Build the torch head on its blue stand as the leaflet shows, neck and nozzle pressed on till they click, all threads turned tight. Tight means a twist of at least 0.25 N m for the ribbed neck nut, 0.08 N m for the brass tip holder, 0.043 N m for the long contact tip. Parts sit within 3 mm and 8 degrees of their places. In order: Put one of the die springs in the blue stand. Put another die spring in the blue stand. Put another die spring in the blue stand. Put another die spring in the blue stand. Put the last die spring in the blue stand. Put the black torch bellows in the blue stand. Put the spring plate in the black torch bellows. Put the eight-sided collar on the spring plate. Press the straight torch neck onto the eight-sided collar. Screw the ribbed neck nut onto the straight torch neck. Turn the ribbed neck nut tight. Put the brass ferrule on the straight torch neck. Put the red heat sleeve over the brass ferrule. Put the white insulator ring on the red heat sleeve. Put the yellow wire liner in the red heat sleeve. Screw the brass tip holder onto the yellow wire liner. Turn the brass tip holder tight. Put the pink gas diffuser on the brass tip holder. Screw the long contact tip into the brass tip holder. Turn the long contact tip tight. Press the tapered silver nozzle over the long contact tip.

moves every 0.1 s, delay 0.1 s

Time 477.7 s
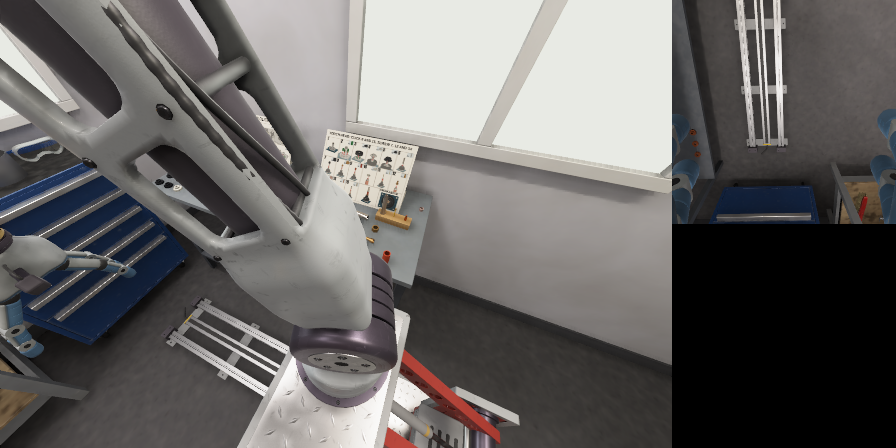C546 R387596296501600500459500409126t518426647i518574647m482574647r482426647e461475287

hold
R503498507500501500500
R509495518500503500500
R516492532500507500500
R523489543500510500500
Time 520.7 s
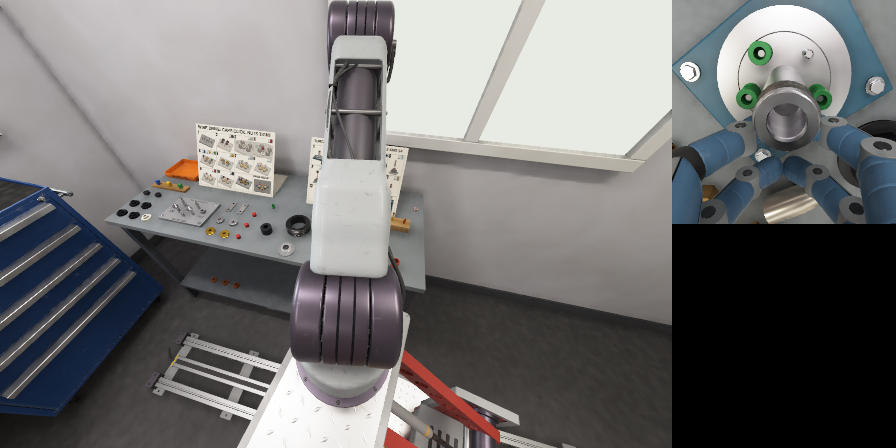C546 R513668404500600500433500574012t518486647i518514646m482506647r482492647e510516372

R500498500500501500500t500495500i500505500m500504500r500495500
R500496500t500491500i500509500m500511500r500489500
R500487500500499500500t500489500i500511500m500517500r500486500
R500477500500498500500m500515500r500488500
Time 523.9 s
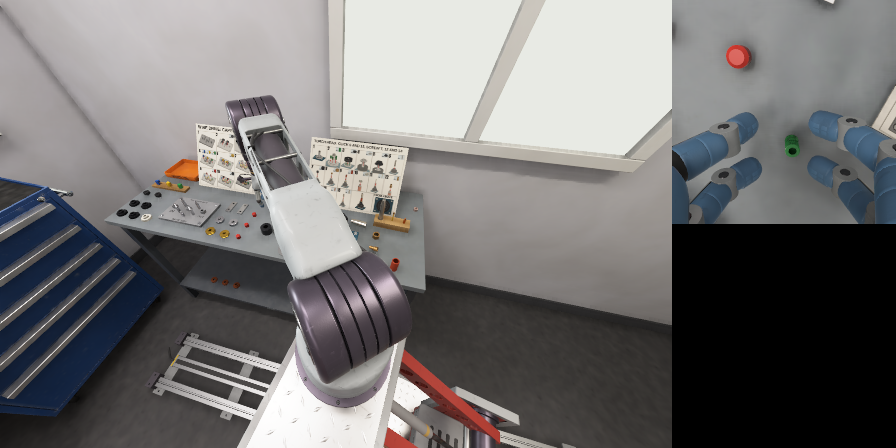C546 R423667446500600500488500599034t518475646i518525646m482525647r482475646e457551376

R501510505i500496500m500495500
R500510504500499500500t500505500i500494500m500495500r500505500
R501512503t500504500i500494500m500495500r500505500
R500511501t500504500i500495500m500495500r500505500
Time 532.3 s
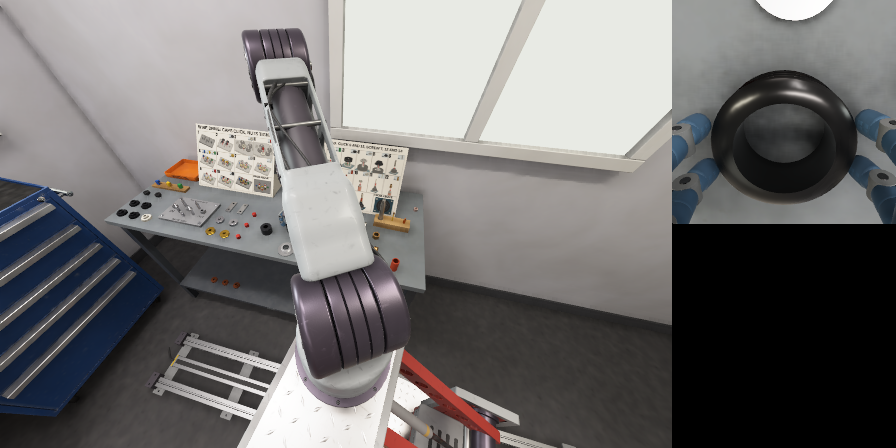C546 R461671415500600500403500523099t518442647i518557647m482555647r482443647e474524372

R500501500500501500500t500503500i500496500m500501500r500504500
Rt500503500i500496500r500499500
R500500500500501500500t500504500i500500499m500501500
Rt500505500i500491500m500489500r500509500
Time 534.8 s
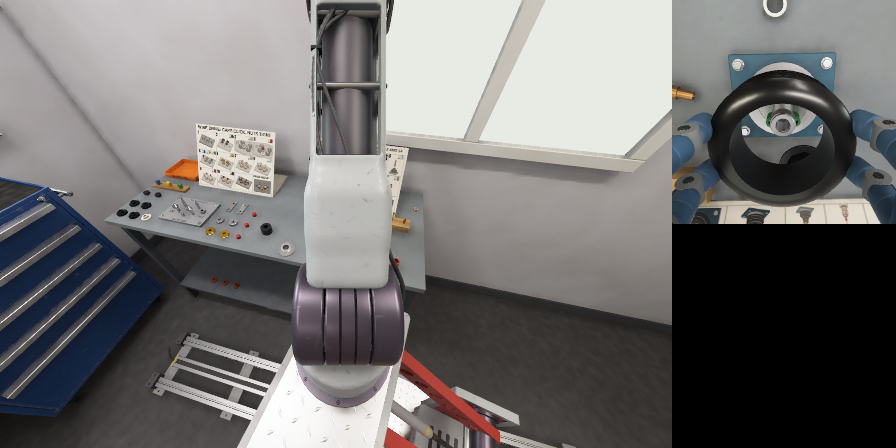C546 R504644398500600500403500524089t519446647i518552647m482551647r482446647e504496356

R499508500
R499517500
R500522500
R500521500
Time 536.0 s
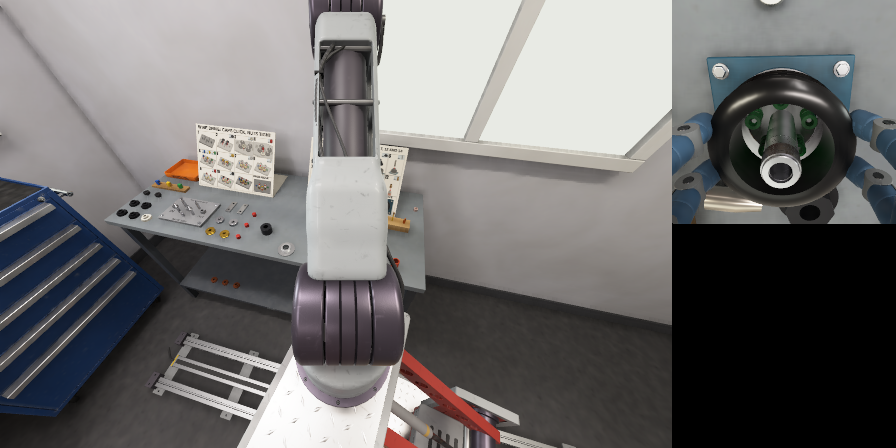C546 R504661398500600500403500524089t519446647i518552647m482551647r482446647e503508367

R500512499
R500509500
R500505500
R500502500
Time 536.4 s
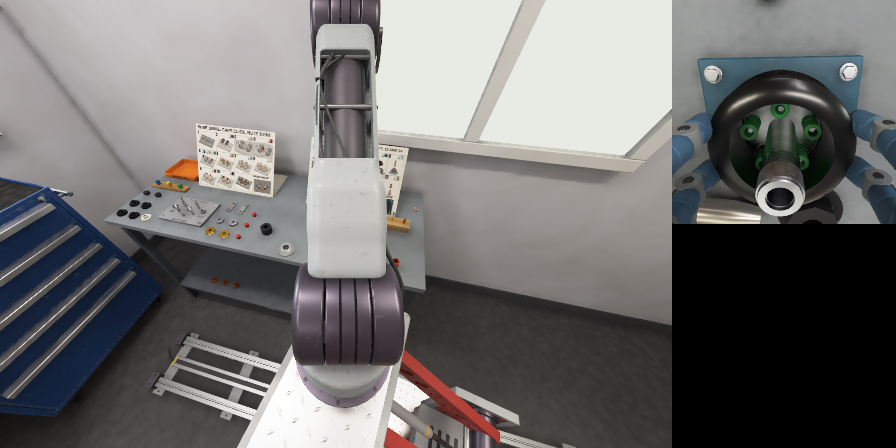C546 R504666397500600500403500524089t519446647i518552647m482551647r482446647e503512369

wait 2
Rt499509500i500487500m500488500r500513500
R500500500500501500500t500499500i500500501m500500501r500500501
Ri500501500m500501500r500499500
R500501500500501500500
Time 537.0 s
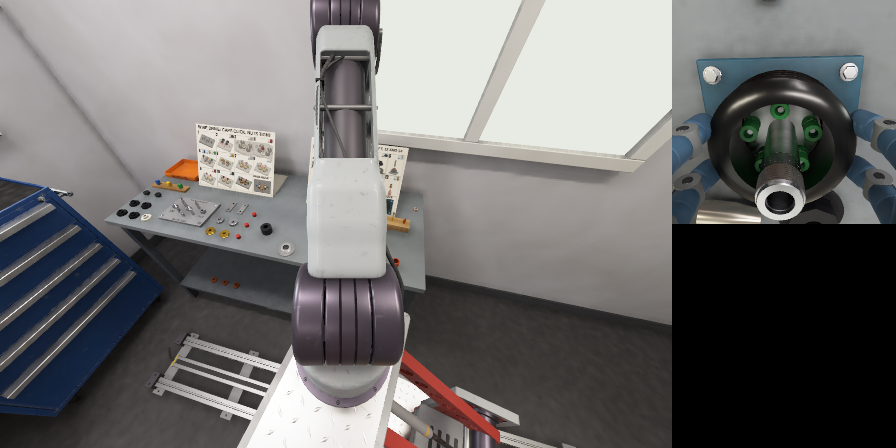C546 R504666397500600500403500525092t519444647i518553647m482553647r482445647e503512370

R500501500500501500500t500499500i500501500m500500499r500499500
R500500500500502500500m500501500
R500499500t500495500i500505500m500505500r500496500
R500497500t500495500i500507500m500508500r500494500
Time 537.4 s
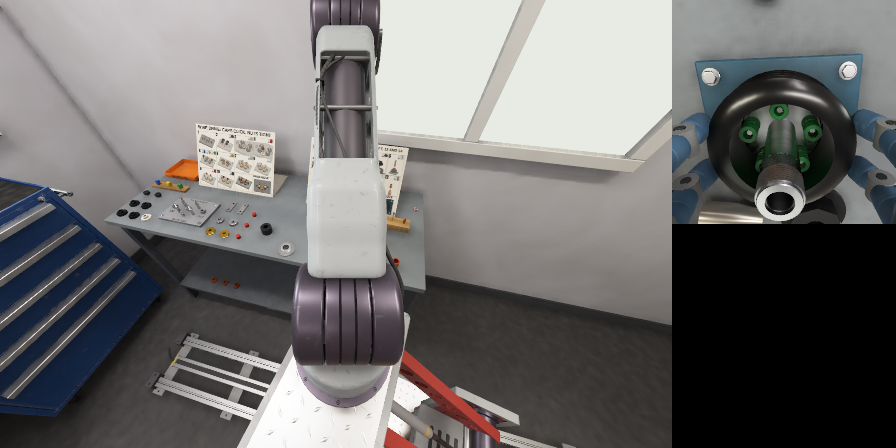C546 R504666397500600500404500527096t519443647i518555647m482554646r482443647e504512370

R500494500500499500500
R500490500500497500500i500503500m500503500r500498500
R500487500r500501500
R500487500
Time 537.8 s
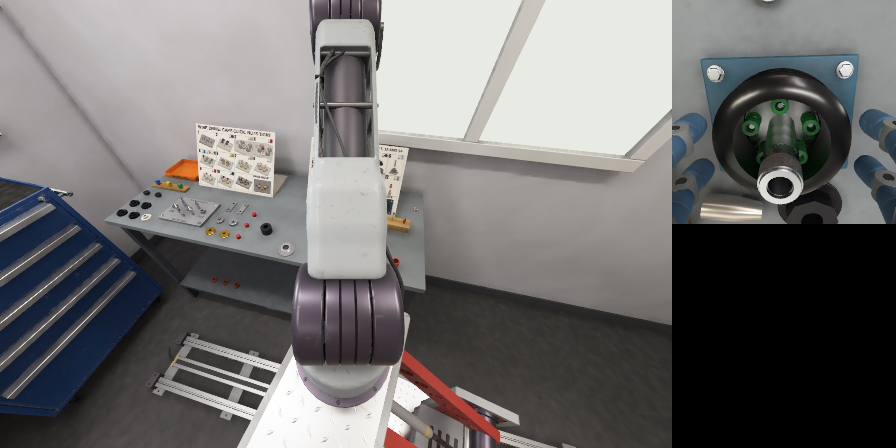C546 R504663398500600500403500525106t519438647i518561647m482561646r482438647e503510368

R500491500t499501500
hold
hold
hold
R499487499t500503500i500497500m500496500r500503500
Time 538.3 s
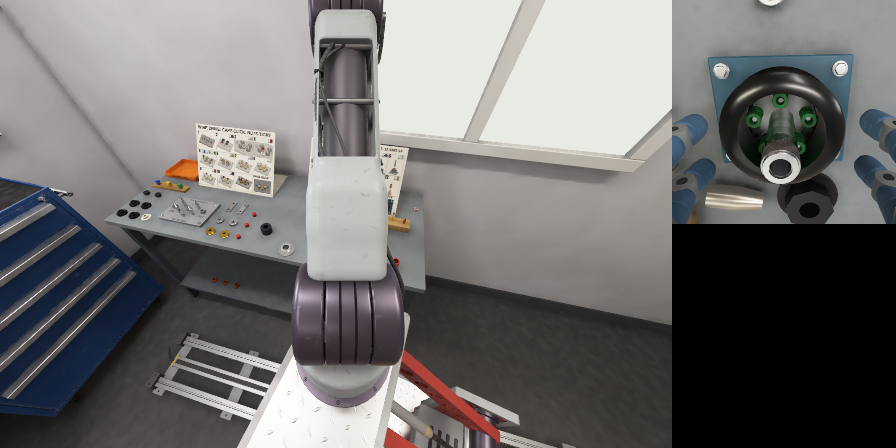C546 R504660398500600500403500524106t518439647i518561647m482561646r482439647e503507366

R494474498t500507500i500494500m500493500r500506500
R480467495t500509500i500491500m500490500r500509500
R464472492t500509500i500489500m500489500r500510500
R452485488t500507500i500489500m500489500r500511500
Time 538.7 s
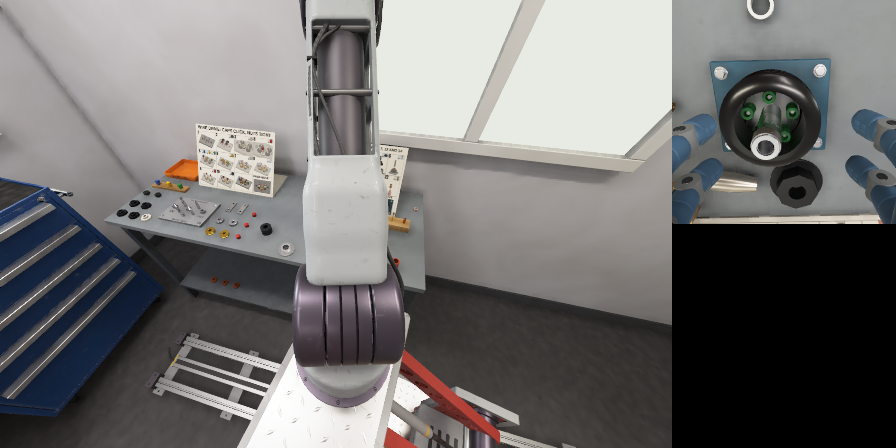C546 R498650396500600500403500525090t518447647i518554647m482552646r482447647e501501360

R446500488t500505500i500489500m500489500r500511500
R444510488t500505500i500489500m500489500r500511500
R445514487t500506500i500489500m500489500r500511500
R446517487t500508500i500488500m500489500r500512500
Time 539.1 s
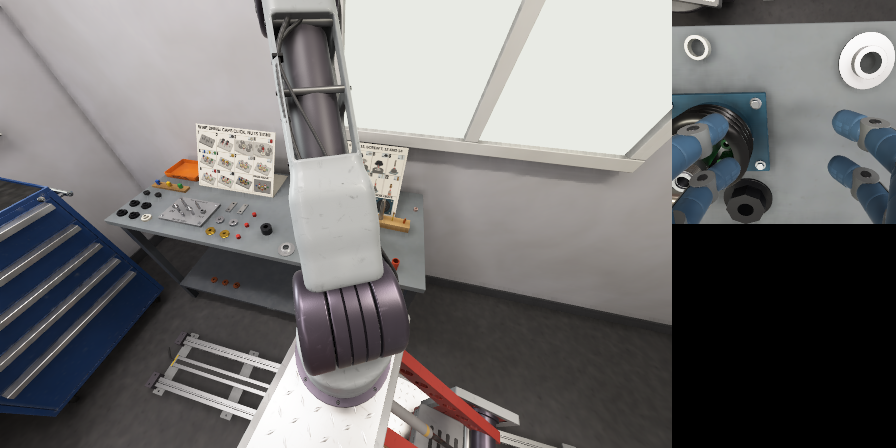C546 R476650391501600500403501525069t518455647i518540647m482539646r482460647e486499356

R447520488t500508500i500495500m500495500r500505500
R454525490t500509500i500495500m500495500r500505500
R464530492t500505500r500503500
R478529495t500505500m500498500
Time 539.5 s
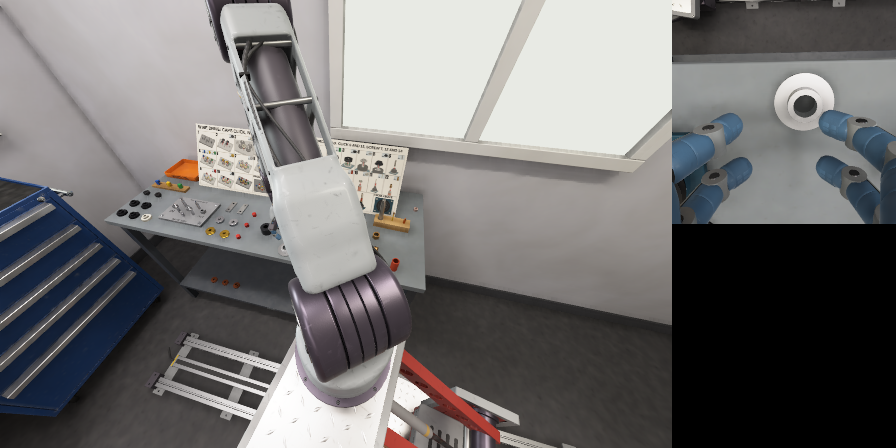C546 R456659387501600500403501525050t518465647i518532647m482531647r482468647e470505358

R488525498t500502500i500497500m500498500r500503500
R496515499t500507499i500489498m500490498r500511498
Rt500502500i500499500m500500501r500500499
Rt500501500m500503500r500497500
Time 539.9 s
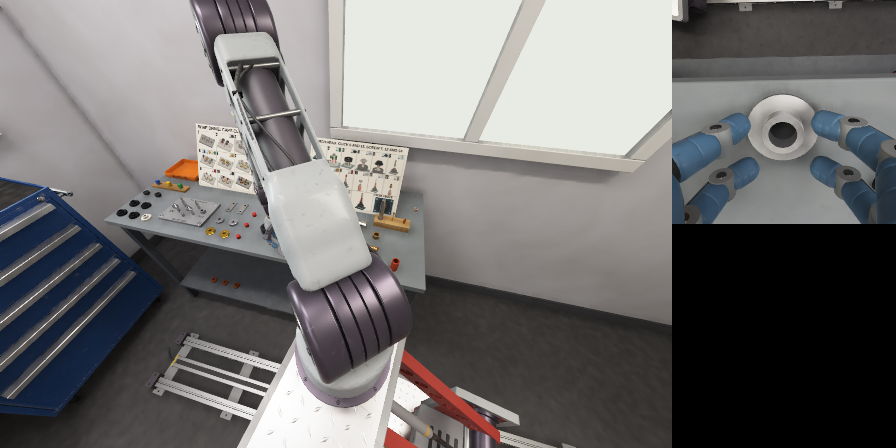C546 R451668386500600500403501525038t518471646i518525646m482525646r482475646e463514361

Ri500505501r500495501
Rt500501500i500498500m500497500r500501501
R501503501500499500500t500505500i500495500r500505500
R501506502
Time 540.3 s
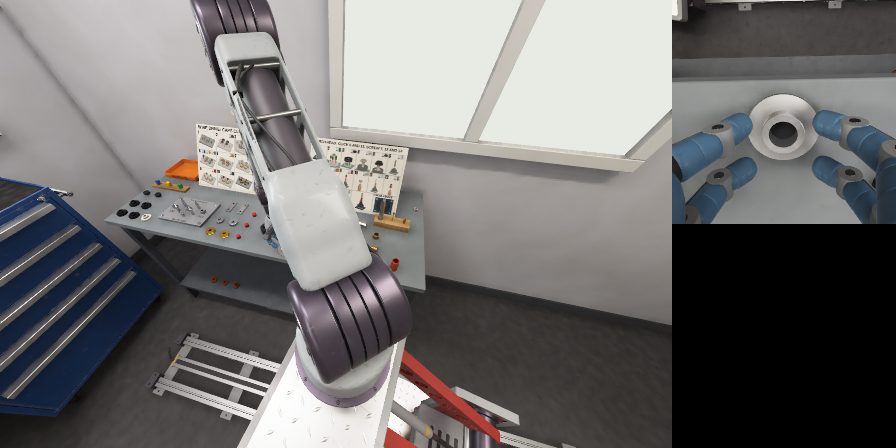C546 R451668386500600500403500524040t518471646i518527647m482527646r482472647e463514361

R501509502500499500500t500505500i500495500m500495500r500505500
R501510502t500505500i500495500m500495500r500505500
R500511501t500504500i500495500m500495500r500505500
R500510501t500504500i500495500m500495500r500505500
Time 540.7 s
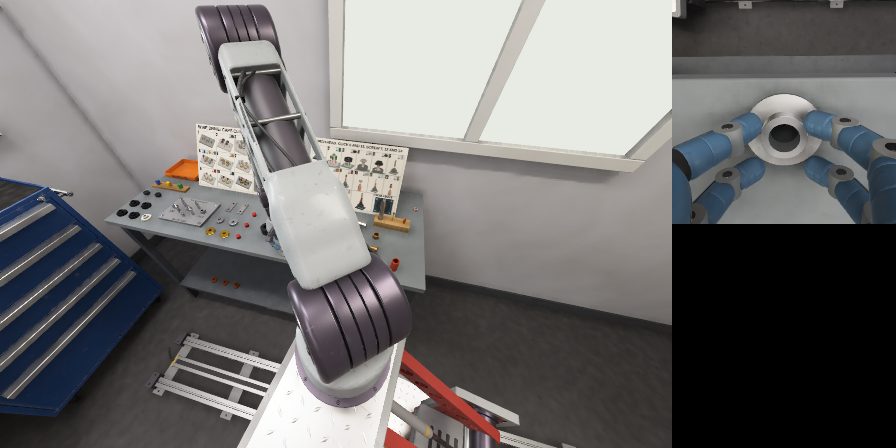C546 R452672387500600500403500523026t518478646i518521647m482521647r482478647e463517363

R500508500t500504500i500495500m500495500r500505500
R500505500t500504500i500495500m500495500r500505500
R500503500t500499500i500500499m500498500r500501500
Rt500503499i500494498m500494498r500506498
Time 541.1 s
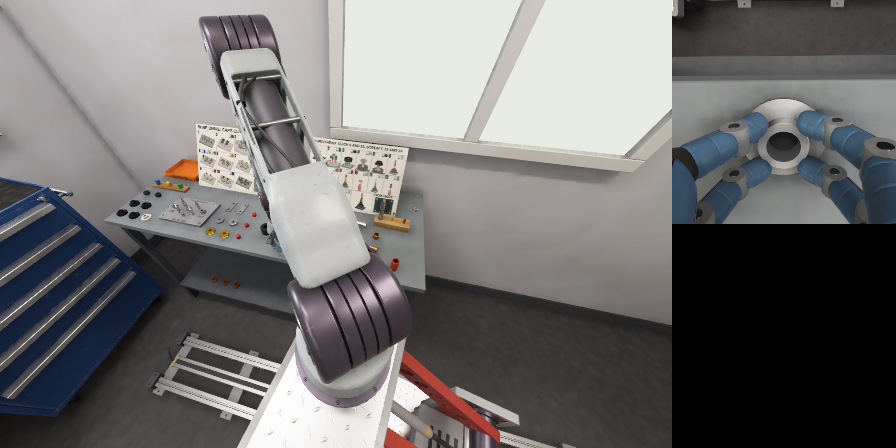C546 R452675387500600500403500523019t518482647i518517647m482517647r482482647e462520365

R500502500500501500500t500508497i500489495m500489495r500511495
Rt500511496i500485494m500485494r500515494
hold
Ri500487495m500487495
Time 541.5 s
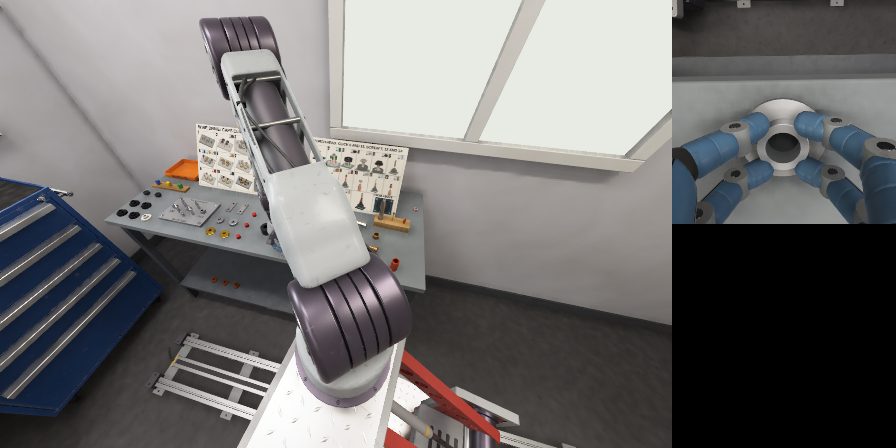C546 R452675387500600500403500524016t519483646i518515646m482515646r482484646e462520365

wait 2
R501489500
R505477501
R516466503
R528463506
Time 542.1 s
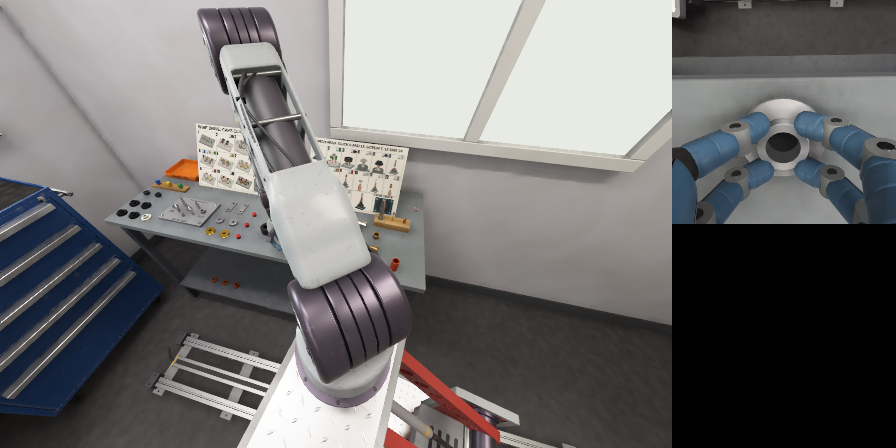C546 R453670387500600500403500524016t519483646i518515646m482515646r482485646e464516363

R540465508
R548472510
R552477511
R553479511
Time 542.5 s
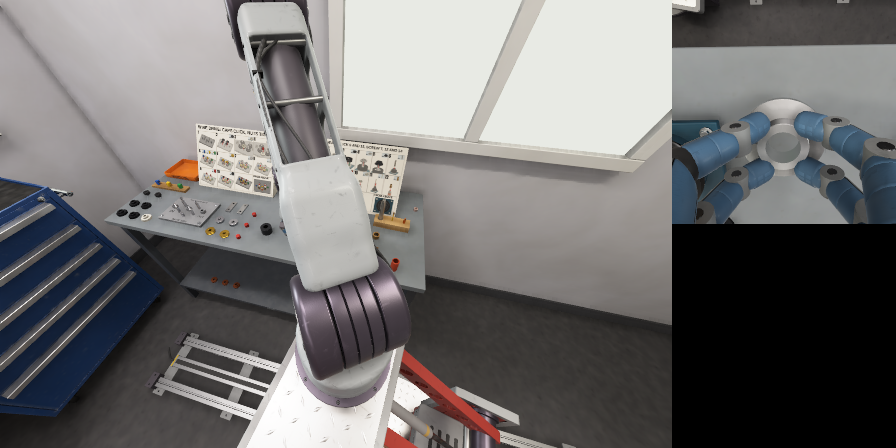C546 R468657390500600500403500524016t519483646i518515646m482515646r482485646e478504359

R554480511
R553482511
R548484510
R542489509
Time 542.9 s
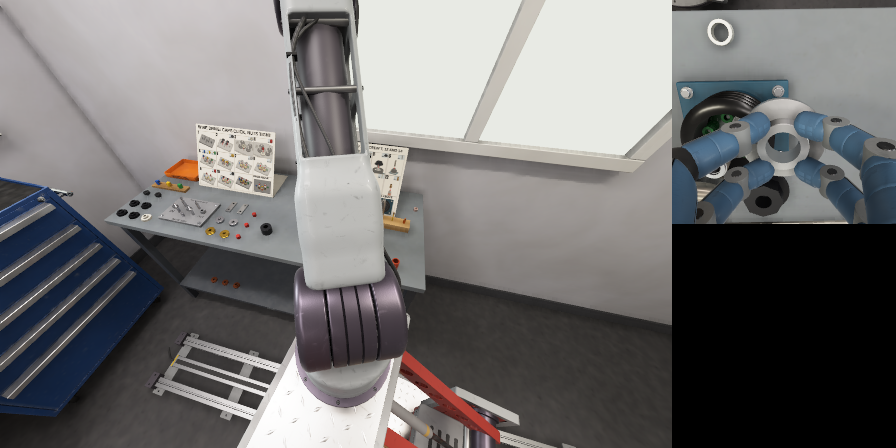C546 R493647395499600500403499524016t519483646i518515646m482515646r482485646e498497357

R530498506
R518507504
R508507502
hold
